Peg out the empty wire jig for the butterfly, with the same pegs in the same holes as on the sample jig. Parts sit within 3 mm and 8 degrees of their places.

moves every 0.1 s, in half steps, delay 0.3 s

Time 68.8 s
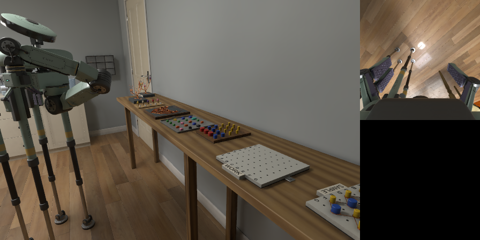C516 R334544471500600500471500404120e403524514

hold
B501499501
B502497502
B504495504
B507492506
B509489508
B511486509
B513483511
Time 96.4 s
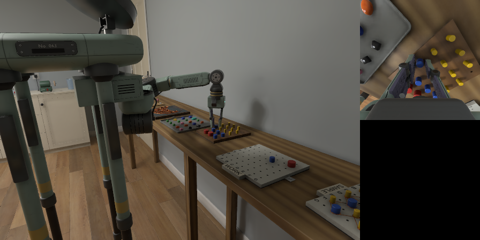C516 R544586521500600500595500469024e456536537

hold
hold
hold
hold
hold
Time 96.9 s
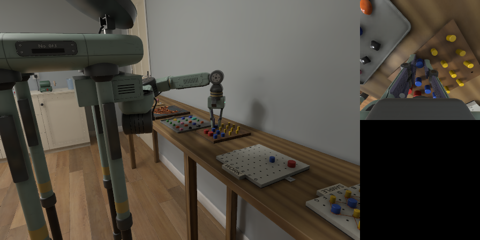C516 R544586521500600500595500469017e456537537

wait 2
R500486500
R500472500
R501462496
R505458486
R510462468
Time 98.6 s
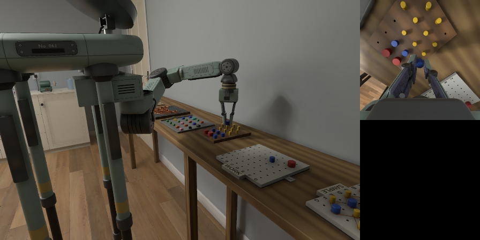C516 R554573490499600501595501469016e475525532

R530500406
R528500405e577510464
R528504409e575518463
R529508410
R527510414
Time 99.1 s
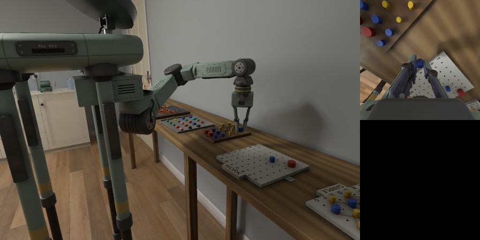C516 R562573464499600500595501469016e495521523

R524516429
R518522444
R511530464
R506532482
R503520492498502499500
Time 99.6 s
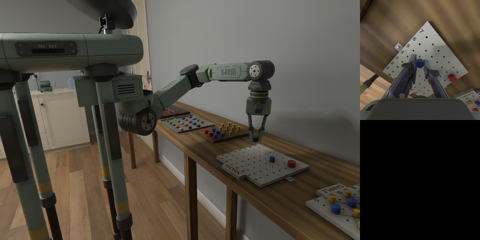C516 R570575441499600500595501469016e514522510

hold
hold
hold
R500508500
R500516500
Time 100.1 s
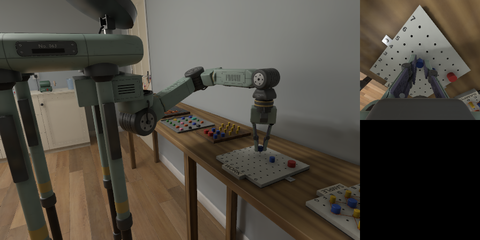C516 R572581435500600500595500468016e518525508

R500516500
R500514500
R500516500
R500516500
R500510500
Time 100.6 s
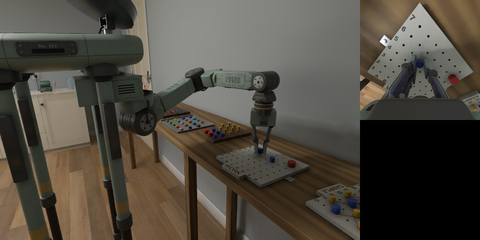C516 R572584435500600500595500468016e518526508

hold
hold
R500502500500500500510
R500502500500500500508
hold
hold
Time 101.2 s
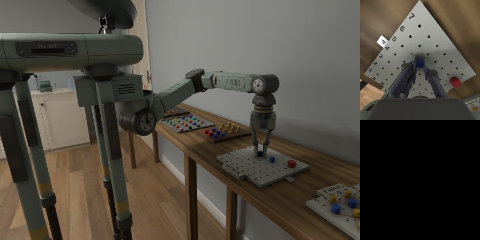C516 R572586435500600500595500468016e519527508

R500492500
R500480500
R499468504500498500500
R499458509500496500500
R497458522500494500496
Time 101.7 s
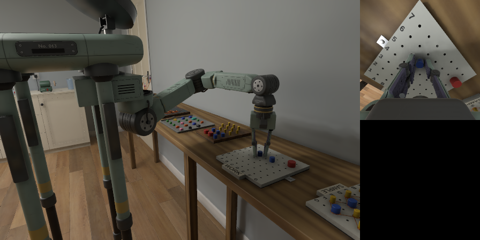C516 R572586435500600500595500468024e519527508

R493466544500492500500
R491476567500492500500
R490484583500492500500
R489488595500492500500
R488492600502492501500
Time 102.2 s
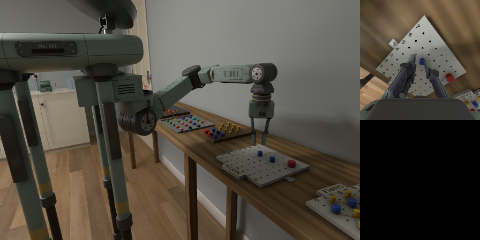C516 R571576441500600500596500473020e514523511

R486496606502492501500
R486498606500492500500
R485500600500492500500
R486500603502490501500
R488504600502492501500
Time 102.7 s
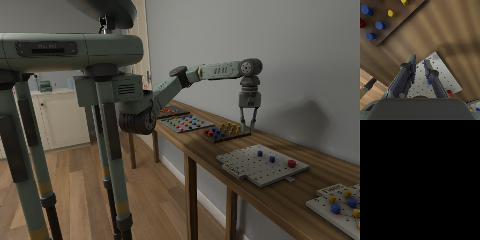C516 R568573464500600500598500479020e498524523

R488508597502492501500
R488514590502490501500
R491520572500492500500
R493528551500492500500
R495532531502494501500
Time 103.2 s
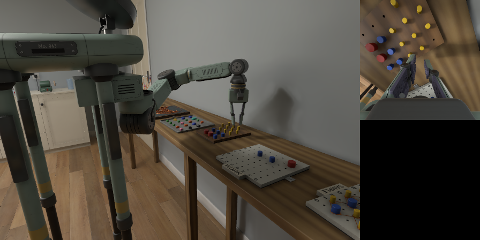C516 R563574495500600499599500488020e482528531

R498526513503496500500
R500512503
R500502500500500500500
R500500500
hold
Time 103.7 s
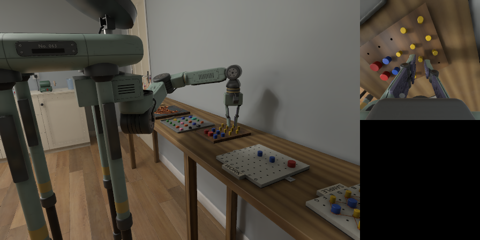C516 R561580507499600500600501494020e476532534

R500506500
R501518498
R501524498
R500524500
R500516500
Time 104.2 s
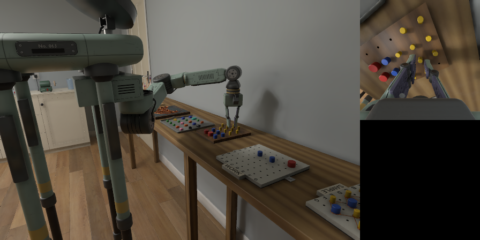C516 R562581507500600500600500494020e476533534

hold
hold
R500500500500500500480
hold
hold
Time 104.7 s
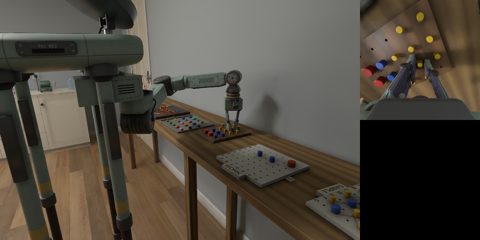C516 R562586507500600500600500495020e476535535

hold
hold
hold
hold
hold
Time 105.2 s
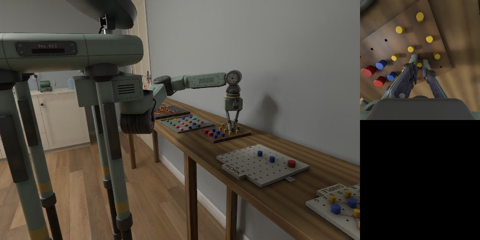C516 R562586507500600500600500495010e476535535

R500486500
R500472500
R499460494
R499458484
R499464467
R497472446
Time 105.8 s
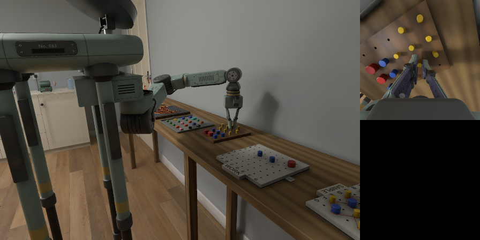C516 R562582507500600500600500495009e477534534

R495478425
R492484408
R492490401
R491494398
R491496398
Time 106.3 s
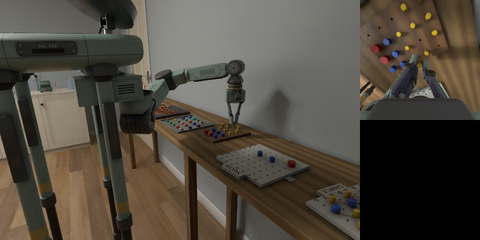C516 R561574493500600500600500495009e480528532

R491498395
R491502395
R491504398e558496470
R492506401e565514470
R492512408
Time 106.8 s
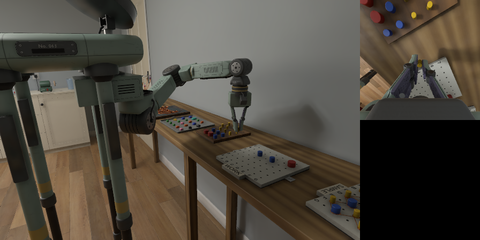C516 R558573464499600500600501495009e491522525

R494518422
R495522438
R496528460
R498532479
R499520492
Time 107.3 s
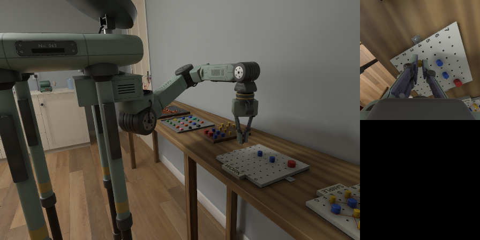C516 R556576440499600500600501495009e507522516

hold
R500500500
hold
R500502500
R500508500
R500514500
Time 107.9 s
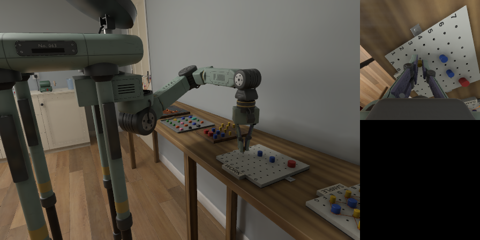C516 R556581435499600500600501495009e511523513

R500516500
R500516500
R500516500
R500516500
hold
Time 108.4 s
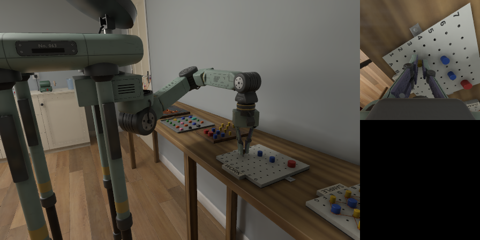C516 R556584435499600500600501494009e511524514

R500502500
hold
hold
R500502500500500500510
R500502500500500500508
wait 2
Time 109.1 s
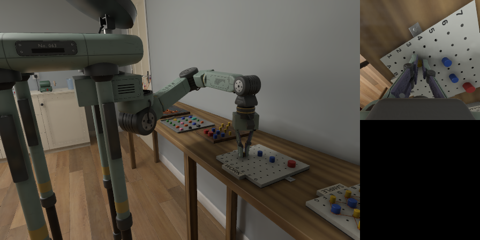C516 R556586435499600500600501495009e512526514

R500492500
R500478500
R500466503
R501460508
R501462523500500500503
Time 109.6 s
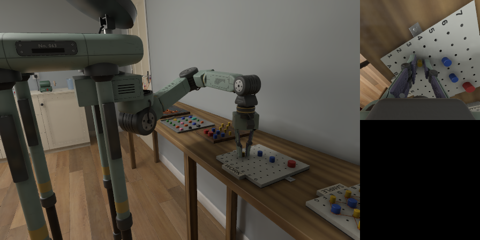C516 R556585435499600500600501494018e512525514

R501468543
R502474566
R502482583
R502488594
R502492597
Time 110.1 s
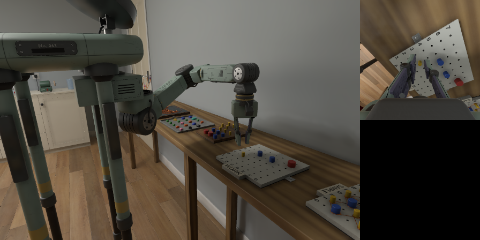C516 R556576440500600499600500494021e507522516

R503496600
R503498600
R503500600
R503500600
R501502599
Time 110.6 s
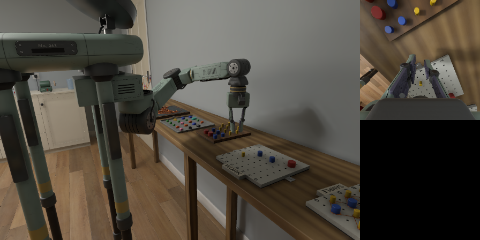C516 R557573468500600499600500495021e492526527

R503502600
R502504597e457484506
R503508596e460482504
R501512584e471500506
R501520567
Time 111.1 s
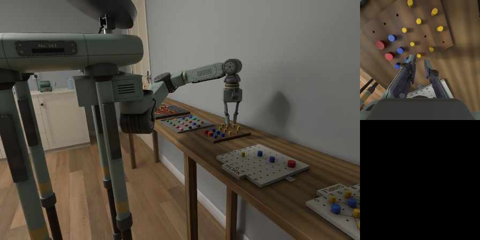C516 R557573493500600499600500494021e478532533

R501528550
R501532530
R501528513
hold
R500502500
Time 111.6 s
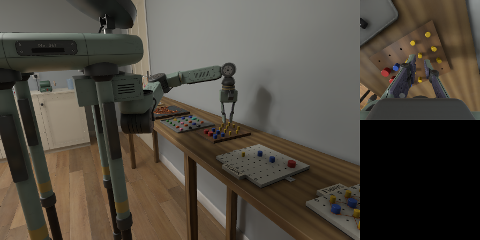C516 R557578515500600499600500495021e471532535

hold
hold
R500510500
R501522498
R501526498
R500520500
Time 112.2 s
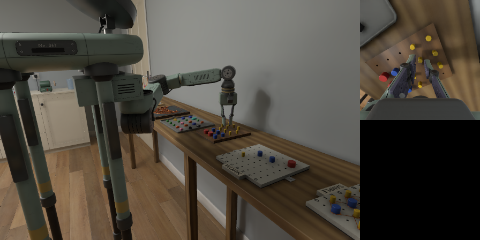C516 R557581516500600500600500495021e470534536

R500510500
hold
hold
R500500500500500500479
hold
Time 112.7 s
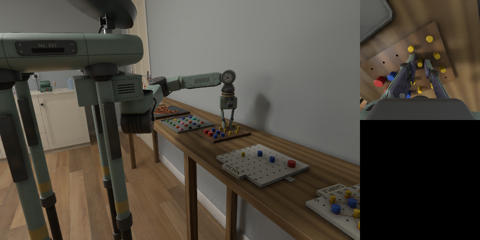C516 R557586516500600500600500495021e470536536

hold
hold
hold
hold
hold
hold
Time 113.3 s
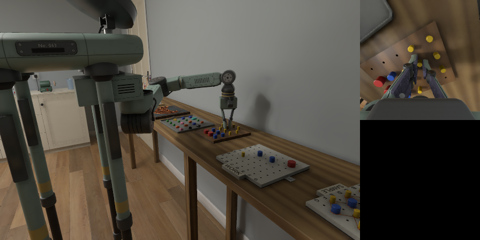C516 R558586516500600500600500495011e470536536

R500486500
R500472500
R501460496
R500458486500502500500
R502464467500504500500
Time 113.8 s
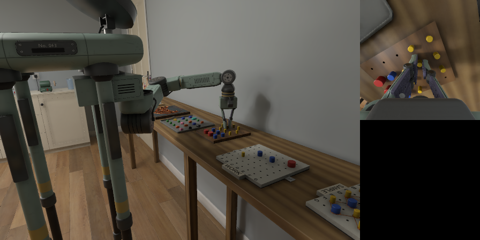C516 R557586516500600500600500495010e470536536

R502470445500504500500
R500478424500504500500
R501484410500504500500
R502490401499504502500
R502496401499504502500
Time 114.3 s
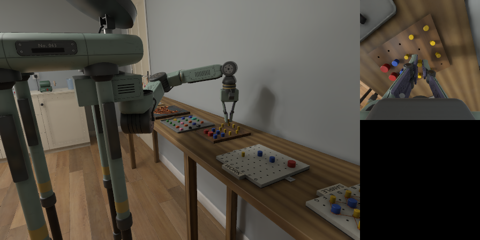C516 R558575509500600500600500492010e473530534

R503500396500504500500
R501500398498504499500
R501502398497506500500
R502504401
R503508399500504500500
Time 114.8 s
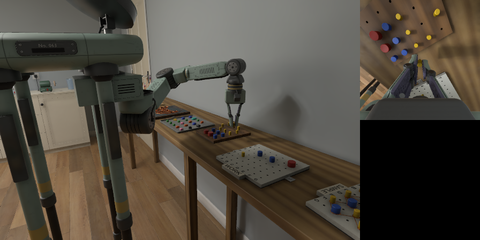C516 R558573482500600501599500489010e483525530

R502510408500504500500
R501516420498504499500
R501522437498504499500e544516480
R501528461498504499500e537540492
R501532478e523536499
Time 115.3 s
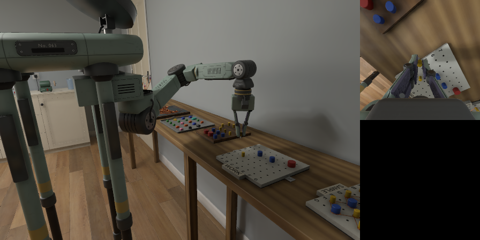C516 R559574457499600501599501485010e499521521

R499520492500502500500
R500506497500502500500
R500500500
hold
hold
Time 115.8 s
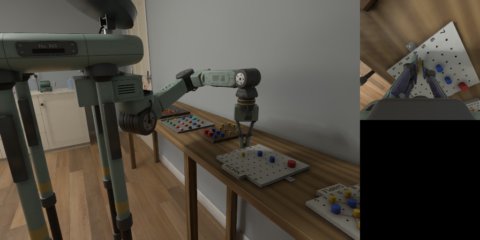C516 R559581444500600500598500482010e507527518

hold
R500506500
R500514500
R500518500
R500516500
R500516500
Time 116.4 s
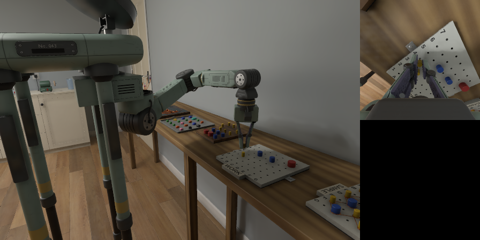C516 R559582444500600500598500481010e507528518

R500514500
R500510500
hold
hold
R500502500500500500510
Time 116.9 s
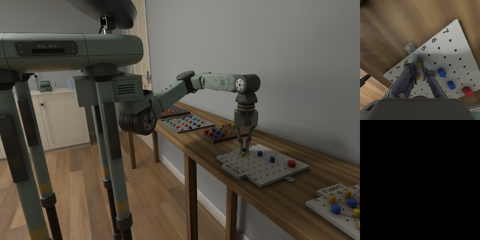C516 R559586444500600500598500481010e508530519

R500502500500500500508
hold
hold
R500492500
R500480500
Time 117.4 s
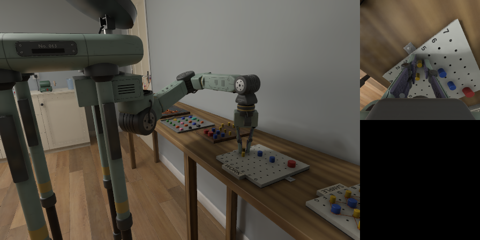C516 R559587444500600500598500481017e508530519

R498468503
R497460508
R492458519500500500515
R482464536
R473476555
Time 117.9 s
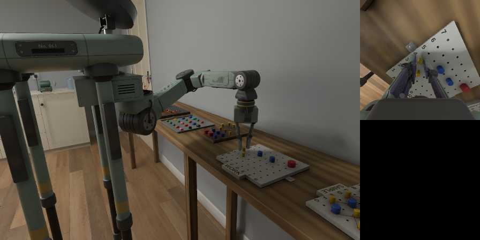C516 R559581445500600500598500481018e507528518

R465484571
R460488580
R458490583
R456494582
R457498585
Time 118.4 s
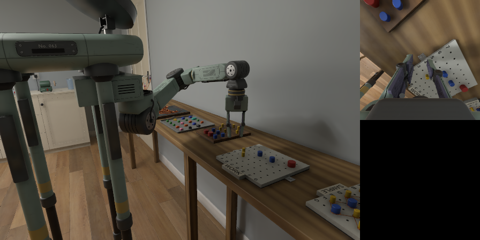C516 R553574456500600500598500481033e496527525

R457500585e404494520
R458502583e405488513
R457502585e413508512
R459508581e416504504
R465514571e422490496
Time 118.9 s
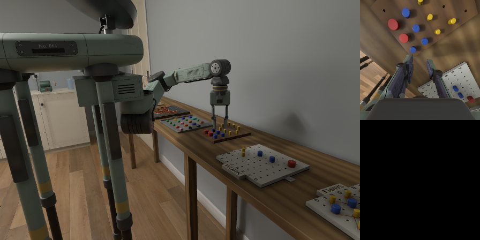C516 R540573482500600500598499481033e471530534

R469518557e441500497
R477526543
R489534526
R496526512
R498512503
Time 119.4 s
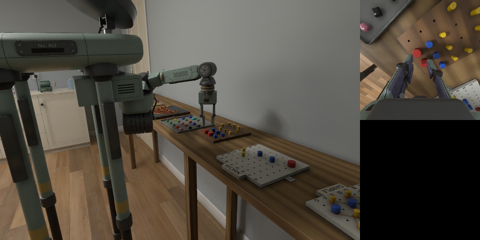C516 R530576501500600500598500481033e449531535

hold
hold
hold
R501512498
R501524498
R503524500
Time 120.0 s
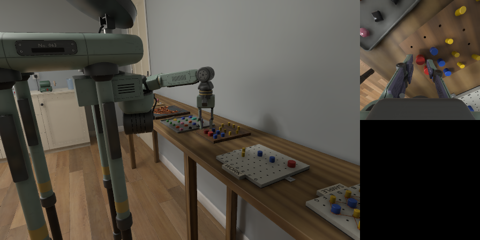C516 R529581503500600500598500481033e446534536

R502520501
R500512500
hold
hold
R500500500499498502467
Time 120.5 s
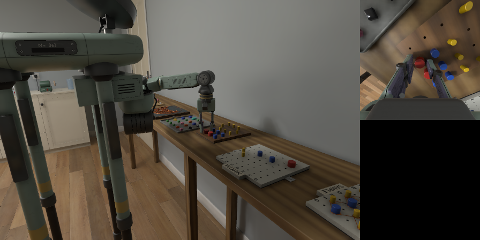C516 R529586503500600500598500481033e446536536

hold
R500500500500500500500
hold
hold
hold
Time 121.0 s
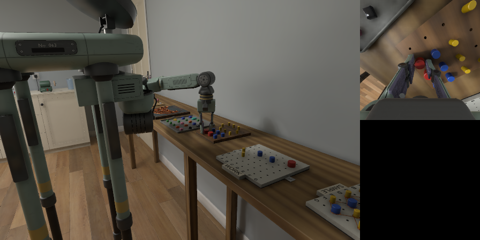C516 R529586503499600499598500482027e446537536

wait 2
R500486500
R501472498
R503462495
R509458491
R519462477
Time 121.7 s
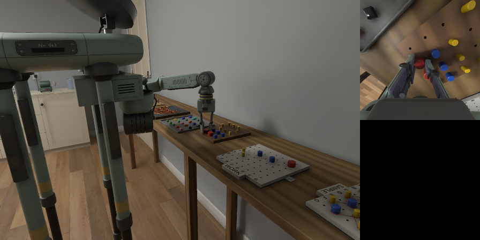C516 R529585503500600500598500482023e446536536

R533472460
R545480444
R554486435
R558490429
R559494427
